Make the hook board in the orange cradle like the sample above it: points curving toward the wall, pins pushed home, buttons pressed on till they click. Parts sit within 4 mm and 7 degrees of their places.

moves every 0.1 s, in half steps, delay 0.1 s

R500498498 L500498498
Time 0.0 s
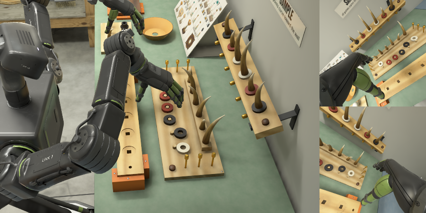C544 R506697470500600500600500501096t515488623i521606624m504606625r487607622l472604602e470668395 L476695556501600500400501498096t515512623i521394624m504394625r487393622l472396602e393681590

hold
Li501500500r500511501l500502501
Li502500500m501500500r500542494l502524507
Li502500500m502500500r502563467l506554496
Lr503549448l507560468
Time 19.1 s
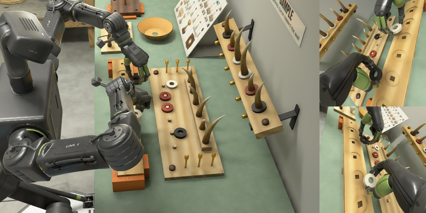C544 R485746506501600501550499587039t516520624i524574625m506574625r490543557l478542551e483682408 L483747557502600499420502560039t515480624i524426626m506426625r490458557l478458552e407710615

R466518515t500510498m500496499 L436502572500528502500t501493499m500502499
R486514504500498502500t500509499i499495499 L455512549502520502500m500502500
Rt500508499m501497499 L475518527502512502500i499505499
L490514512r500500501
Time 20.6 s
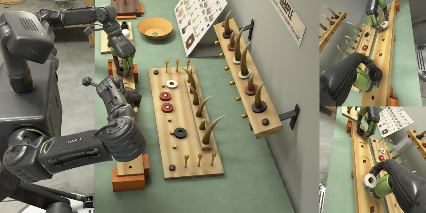C544 R478749509500600501547499588039t515519624i524574625m506574625r490543556l478542551e484682415 L471750571501600499433501575040t515481624i523426625m506426625r490457558l478459552e390724614

R500504498500500498500 L502498498t501485497i499508498m500505499
R502514500498500498500 L504502500502500498500t501482496i499510498m500506498r500500499l500499499
R502518500498500498500 L504506500t501483497m500506499r500500498
R500512500 L502508500502500498500t501487498i499509499m500504499
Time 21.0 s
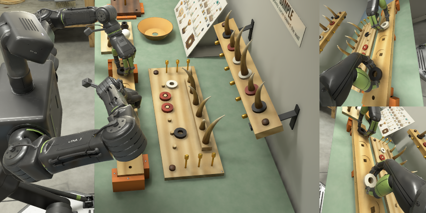C544 R478751509501600500547499588039t516519625i524574625m506574625r490543556l478542551e485682415 L472750572501600500433501575038t515480624i524426625m506427624r490457558l478459552e390724614

R500504500 L500506498t501491499i499507500m500503500r500499499l501500499
R502500502 L498504498i499506499m500502499
Rt500508498m500497499 L500504496t502492499i499505499
R500500498 L502502494t501494499i499504499m500501500
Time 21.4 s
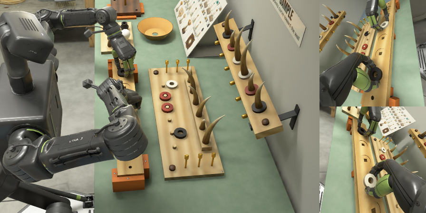C544 R479752510502600500547499588040t516519625i524574625m506573625r490543556l478542551e486683417 L472752572502600500434501575039t515480624i524426626m506426625r490457556l478458551e389725614

R500502496 Lr500501501l500500501
Rt500513498i499494499m500496499 Lt501493499i500505499
Rt500517497i499492499m500493498 L500498500t501492499
Rt500518497 Lm500502499
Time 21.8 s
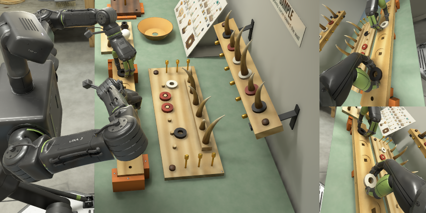C544 R479752510502600500547499588039t516519624i524574625m506574625r490543556l478542551e486683416 L472752571502600500434501575040t515481624i524426625m506426625r490458557l478458552e389724614

R500500498t500517497
Rt500515497 Lt501492499i499506499r499499499
Rt500513498i499493499m500494499
Rt500506499i500496499m500497499 Lt500496500i499503500m500501500
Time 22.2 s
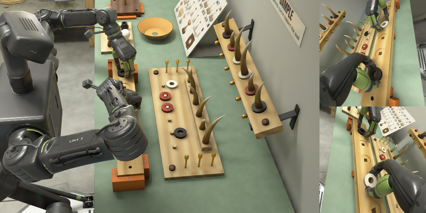C544 R479752510502600500548499588039t516520624i524574625m506574625r490543556l478542551e486683416 L472752571502600500434501575040t515481624i524426625m506426625r490457557l478458552e389725614

Rt500501500i500501500m500499500 Lt499500500i501500500m500500501r501501501
Rt500498500i500502500m500502500 Lt500502500i500498500m500498500
Rt500496500i500504500m500504500 Lt500504500i500496500m500496500
Rt500493500i500507500m500507500r500499502l500499501 Lt500507500i500494500m500493500r500500502l500500501
